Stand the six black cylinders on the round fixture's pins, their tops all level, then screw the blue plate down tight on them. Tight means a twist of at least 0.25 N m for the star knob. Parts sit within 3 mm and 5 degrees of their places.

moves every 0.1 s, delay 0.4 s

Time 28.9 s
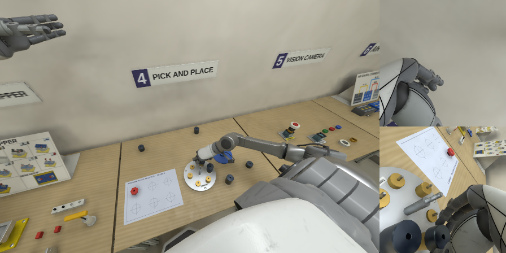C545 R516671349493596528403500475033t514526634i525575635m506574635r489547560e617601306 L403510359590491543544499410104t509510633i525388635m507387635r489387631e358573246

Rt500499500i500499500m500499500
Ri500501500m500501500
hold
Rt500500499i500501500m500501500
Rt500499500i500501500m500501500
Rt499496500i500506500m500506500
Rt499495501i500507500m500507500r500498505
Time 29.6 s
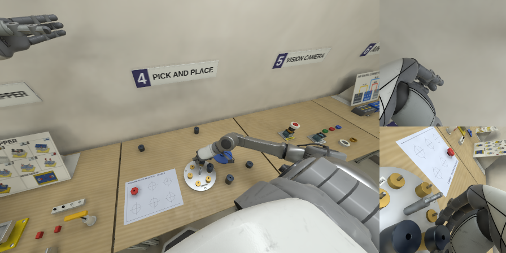C545 R517671349493596528403500475037t514523634i526577636m506576635r489547560e617601306 L402510359590491543544499410104t509510633i525388635m507387635r489387631e358573246

Rt499497500i500505500
Ri500501500r500499506
R500497499r500499506
R500493499
R500488499r500499504
R500482498r500499502
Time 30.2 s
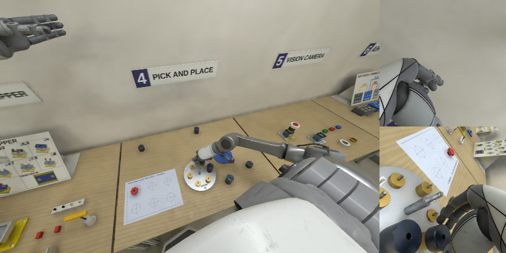C545 R517671349493596528403500475048t513519634i526583636m506583635r489545565e617601306 L403510359590491543544499410104t509510633i525388635m507387635r489387631e358573246

R504478498500502500500t499497500i500503500m500503500
R511476499500507500500
R524482499500512500500
R539492499501515500500
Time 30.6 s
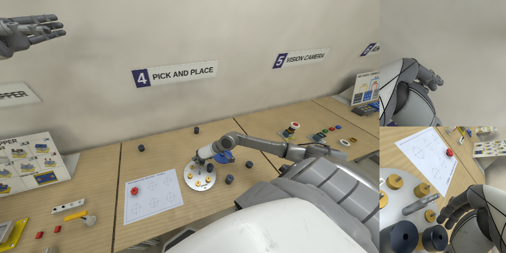C545 R516668349493596528403500475048t513519634i526583636m506583635r489544571e618599307 L403510359590491543544499410104t509510633i525388635m507387635r489387631e358573246

R548501498501517500500
R551506498501517500500
R551509498501517500500
R551511499501518499500
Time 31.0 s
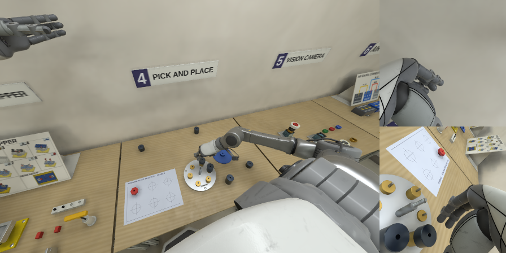C545 R524660349497596529401500487053t513516634i526585636m506586635r489543571e626590302 L403510359590491543544499410104t509510633i525388635m507387635r489387631e358573246

R551511500501518499500e515484471
R551510499501518499500e512486472
R551510499501518499500e510490471
R551510499501518499500e508494470
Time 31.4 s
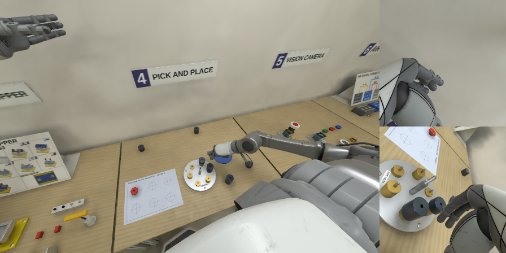C545 R545663349503596529401500512053t513516634i526585636m506586635r489543571e635581289 L402510359590491543544499410104t509510633i525388635m507387635r489387631e357573246

R550510499501517499500e506497472
R547509498501516499500e504500473
R541508498501514499500e502502478
R535507499501512499500
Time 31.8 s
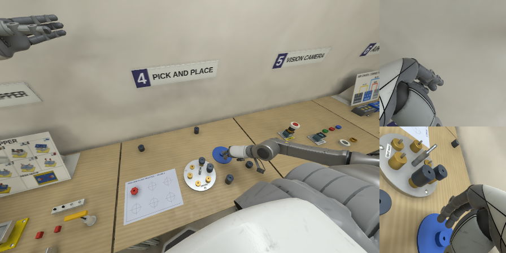C545 R566667349511595528407500537053t513516634i526585636m506586635r489543571e640575277 L402510359590491543544499410104t509510633i525388635m507387635r489387631e358573246

R527505500500510500500
R520504499500508500500
R513502499
R506500498501502499500
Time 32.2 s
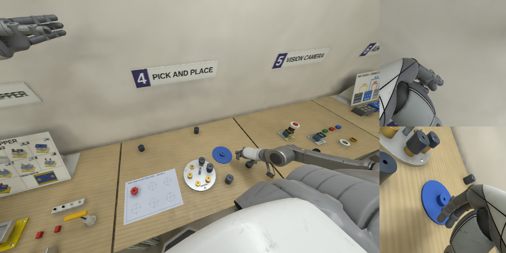C545 R584671349517595525417500556053t513516634i526585636m506586635r489543571e642574268 L402510359590491543544499410104t509510633i525388635m507387635r489387631e357573246

hold
hold
hold
R499505499t500502500i500499500m500499500
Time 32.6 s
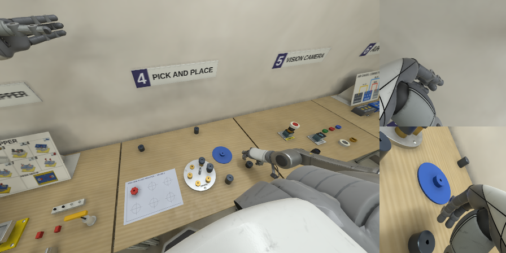C545 R592673349519595524423500563053t513516634i526585636m506586635r489543571e642575264 L402510359590491543544499410104t509510633i525388635m507387635r489387631e357573246

R499511499t500507500i500497500m500497500r500500499
R500516499t500502500i500499500m500499500r500500499e497509508
R500519499t500499500i500499500m500499500r500500501e497508510
R500516499r500500501e497508508
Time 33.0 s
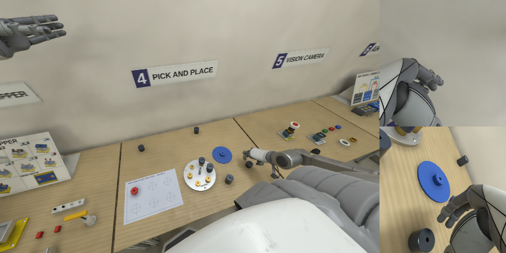C545 R592673349520595524423500564053t513516634i526585636m506586635r489543571e642576264 L402510359590491543544499410104t509510633i525388635m507387635r489387631e357573246

R500510499e497507504
R500504498e498505502
Re499502501
hold
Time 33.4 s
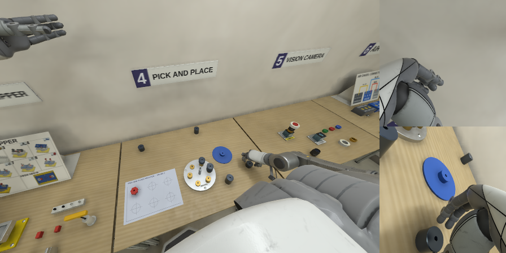C545 R592680349520595524423500564049t513519634i526584636m506584635r489543571e640580267 L402510359590491544544499410104t509510633i525388635m507387635r489387631e357573246

R500499499
hold
Rt500502500i500498500m500498500
Rt501505500i500495500m500495500
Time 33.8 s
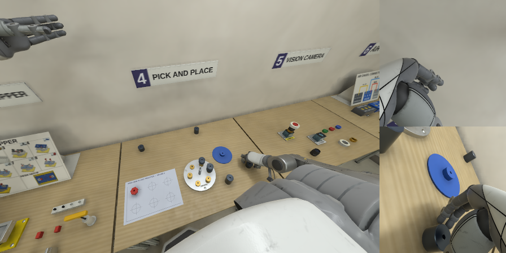C545 R592682349520595524423500564050t513518634i526584636m506584635r489543572e640581267 L402511359590491544544499410104t509510633i525388635m507387635r489387631e357573246

Ri500494500m500495500
Rt501504500i500494500m500495500
Rt501504500i500494500m500495500
Ri500494500m500495500
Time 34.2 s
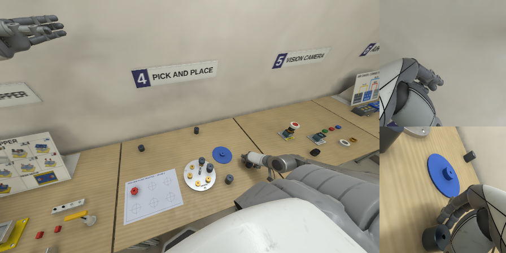C545 R592683349520595524423500564046t514520634i526581636m506582635r489543572e640580267 L402511359590491543544499410104t509510633i525388635m507387635r489387631e357573246

Rt500499500i500499500m500495500
Rm500495500
Rt500504499i499496499m500499499
R500497499t501513498i499492498m500497498r500500497
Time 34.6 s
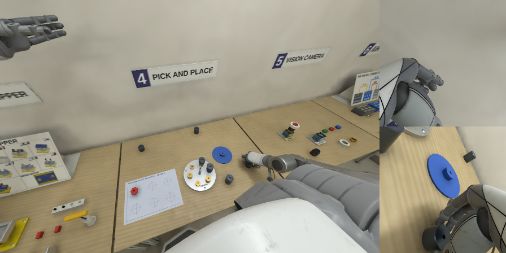C545 R592682349520595524423500564036t514523634i526575636m506575636r489543572e640580267 L402511359590491543544499410104t509510633i525388635m507387635r489387631e357573246

R500494499t501514498m500497498
R499488499t501515497i499492498m500495498r500500497
R499483499t501515497i499491498m500494498r500500497
R500479498t501515497r500500497
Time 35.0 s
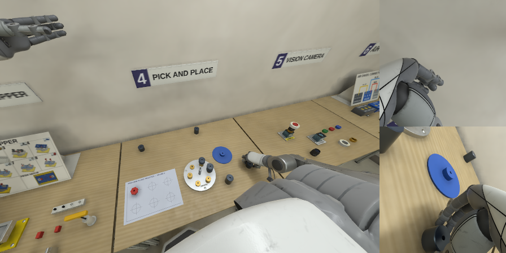C545 R592682349520595524423500564034t514523634i526574636m506573635r489543571e640580267 L402511359590491543544499410104t509510633i525388635m507387635r489387631e357573246

R500477499t501515497r500500497
R500480498t501515497r500501497e504486500
R500485499t501515497r500501497e503489502
R499491499t501515497r500501497e501495502
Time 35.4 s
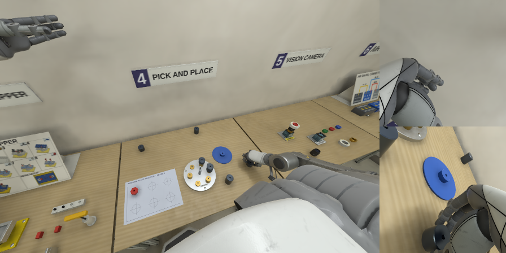C545 R592675349520595524423500564033t514524634i526574636m506573635r489543566e641578264 L402511359590491543544499410104t509510633i525388635m507387635r489387631e357573246

Rt501515497r500501497e500499501
Rt501515497
Rt501515497r500501499
R499499498500499500500t501515497r500501499
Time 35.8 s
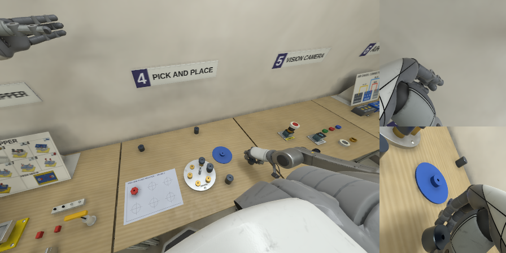C545 R592670349520595524423500564033t514524634i526574636m506573635r489545563e642573264 L402510359590491543544499410104t509510633i525388635m507387635r489387631e357573246

R495498497500497500500t501515497
R489497495500495500500t501515497m500495499
R482495492500492500500t501515497
R475494489499489500500t501515497
R468493487499485500500t501515497
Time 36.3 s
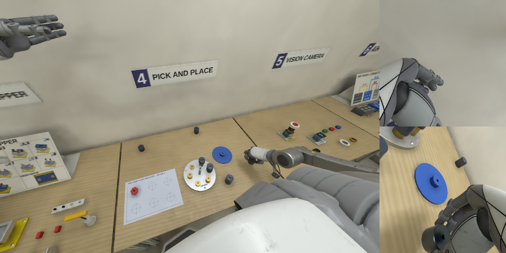C545 R592670349520595524422500563033t514524634i526574636m506572635r489546560e642572265 L402510359590491543544499410104t509510633i525388635m507387635r489387631e357573246

R463493485499482500500t501515497e499488527
R460492484499482501500t501517497i498490498m500494498e498489528
R460492483499482501500t501519495i498489497m500493497e496494526
R460491483499481501500t501520495i498488497m500492497e495500523
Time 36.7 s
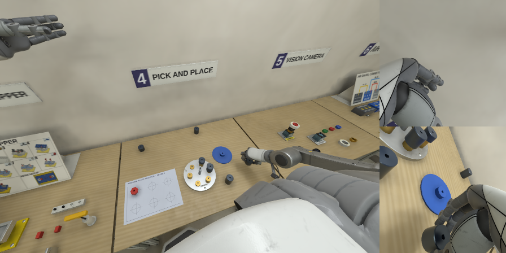C545 R583668346517595526415501552033t514524634i526574636m507573635r489546560e643570269 L402510359590491544544499410104t509510633i525388635m507387635r489387631e357573246

R460491483499481500500t501520495e495503522
R459492483499481500500t501520495e493509522
R459492484499481500500t501520495e492512522
R459492484498481501500t501520495e490516522
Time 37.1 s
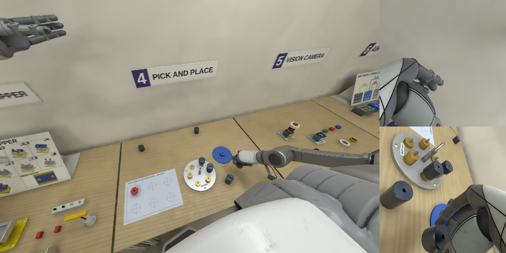C545 R567666339509595528404501528033t514524634i526574636m507573635r489546560e642567279 L402511359590491544544499410104t509510633i525388635m507387635r489387631e357573246

R459491484498482501500t501520495e489518522
R459492484499482501500t501520495
R460493484499481500500t501520495
R463497485498483500500t501520495
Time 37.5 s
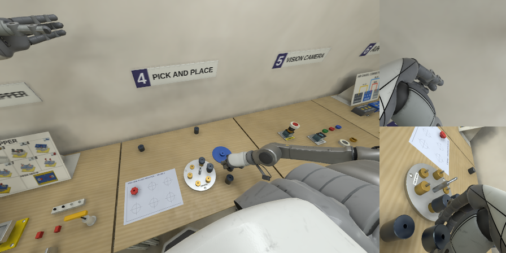C545 R550663333502596529400502501033t514525634i526574636m507572635r489546560e639570288 L402510359590491544544499410104t509510633i525388635m507387635r489387631e357573246

R468501488498485500500t501520495
R476507490499487501500t501520495
R483510493499490501500t501520495
R491511495499493501500t501520495
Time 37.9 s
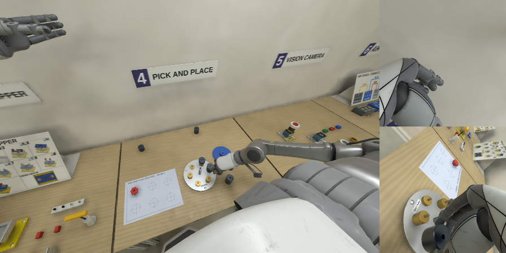C545 R532660326494596527404502473033t514525634i526574636m507572635r489546560e633580296 L402510359590491544544499410104t509510633i525388635m507387635r489387631e358573246

R496508497500496500500t501520495
R500504499500498500500t501513497i499491498m500495499
R500500499t501513497
Rt501514497
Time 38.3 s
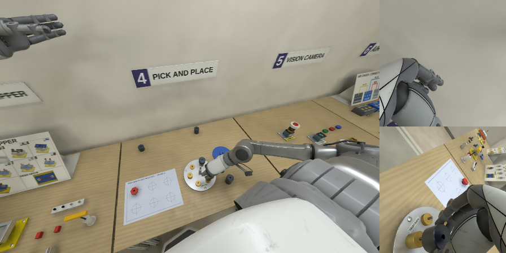C545 R525664324490596525409501459033t514525634i526574636m507572635r489546560e628588300 L402510359590491543544499410104t509510633i525388635m507387635r489387631e358573246

Rt501514497
Rt501514497
R499502499501500501500t501514497
R499504499t501514497
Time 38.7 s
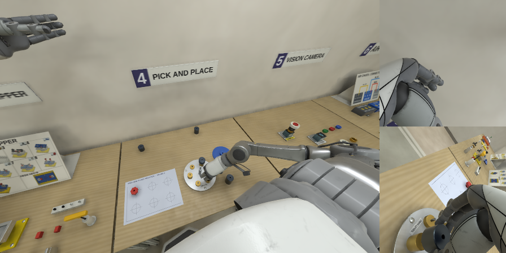C545 R524665323489596524410501457033t514524634i526574636m507573636r489546560e628589300 L402510359590491543544499410104t509510633i525388635m507387635r489387631e358573246

R500504499501500501500t501514497
R500503499t501514497
R500505498t501514497
R500507498t501514497
R500507499t501514497
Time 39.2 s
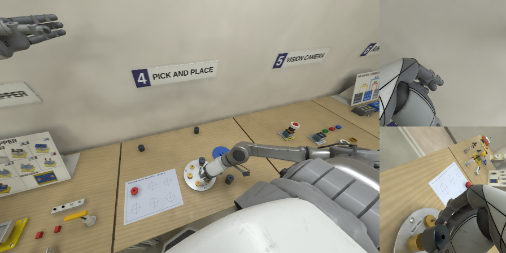C545 R524667324488596525410500457033t514524634i526574636m507573636r489546560e628591299 L402510359590491543544499410104t509510633i525388635m507387635r489387631e358573246

R500507499t501514497
R500505499t501514497
R500503499t501514497
Rt501514497
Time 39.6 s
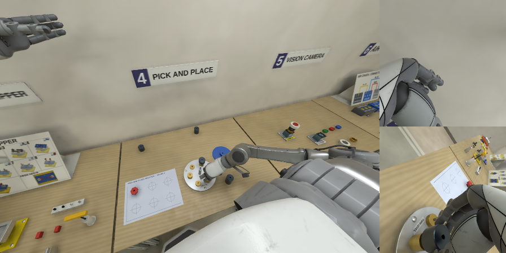C545 R524669323488596525410500457033t514524634i526574636m507573636r489546560e627592298 L402510359590491543544499410104t509510633i525388635m507387635r489387631e358573246

Rt501514497
Rt501515497i499490498m500494498
Rt501515497
Rt501511498i499493498m500496498
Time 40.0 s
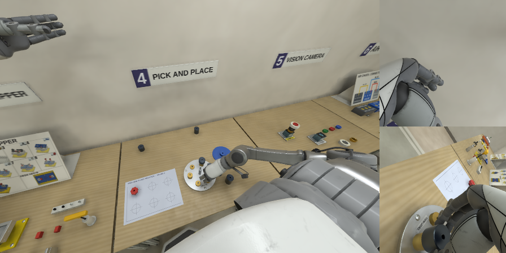C545 R524671324488596525410500457033t514524634i526574636m507573636r489546560e627594298 L402510359590491543544499410104t509510633i525388635m507387635r489387631e358573246

Rt500504499i499498499m500499499
Rt500499500i500501500m500501500
Ri500501500
Ri500501500m500501500
Rt500499500i500501500m500501500
Rt500497500i500503500m500503500
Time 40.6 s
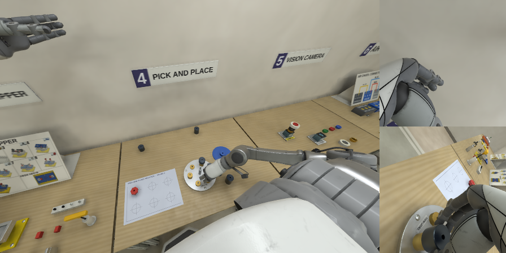C545 R524671324488596525410500457036t514522634i527575636m507574635r489546560e627594298 L402510359590491543544499410104t509510633i525388635m507387635r489387631e358573246

Rt499493500i500508500m500508500r500499503
Rt499495500i499507500m500508500r500498506
Rt500499500i499504500m500505500r500497507
Rt500502500r500499506
R500496498r500500505
R500491498
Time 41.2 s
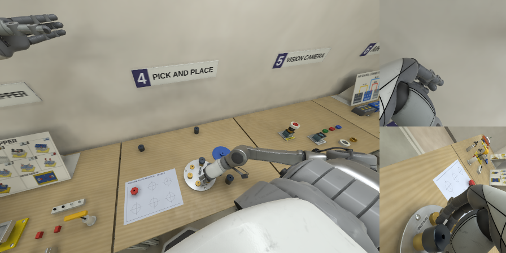C545 R524672324488596525410500457050t513517634i526583636m507582635r489544565e627594298 L402510359590491543544499410104t509510633i525388635m507387635r489387631e358573246

R500485499r500500502
R500480500t500499500i500501500m500502500
R499473501500501500500t500497500i500502500m500503500
R498468506500503500500
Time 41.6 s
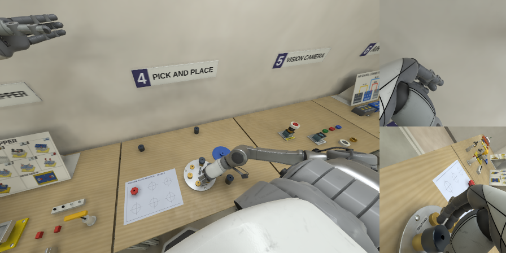C545 R524669323488596525410500457048t513519634i526583636m507583635r489544570e627593298 L402510359590491543544499410104t509510633i525388635m507387635r489387631e358573246

R497468521501504501500
R495474536502504501500i500501500
R493488546502504500500
R492501551502505500500
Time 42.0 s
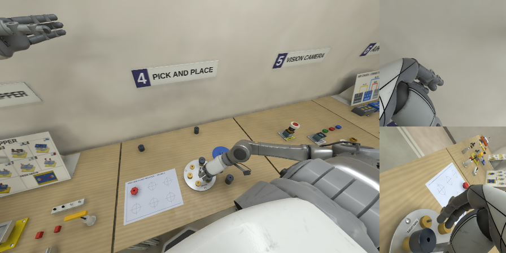C545 R524660325488596525409500458052t513516634i526585636m507585635r489544571e629586301 L402510359590491543544499410104t509510633i525388635m507387635r489387631e358573246

R493507552501505501500
R493509552502505501500
R493509551503505500500
R493509551503505500500
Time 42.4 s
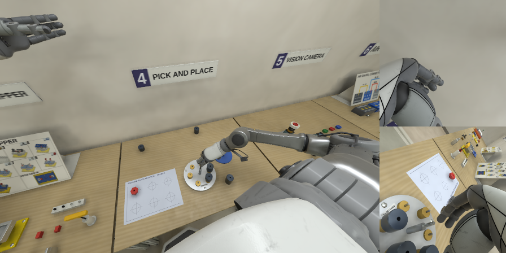C545 R521654343489595528407500464054t513516634i526585636m507586635r489544571e625586308 L402510359590491544544499410104t509510633i525388635m507387635r489387631e358573246

R493509552502505500500
R492510552502504500500
R492510552503504500500
R493510552503505500500
